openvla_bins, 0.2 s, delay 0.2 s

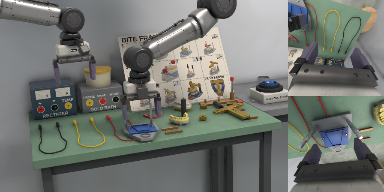R -8 54 1400, 6 96 26, 98 -11 18, 94. L -208 -57 1344, 6 96 26, -95 14 -27, 94. Base. Camera 1337, -6 -96 -26

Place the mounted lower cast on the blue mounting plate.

153 107 141 127 117 125 227 128 128 128 128 128 128 255 128 128 128
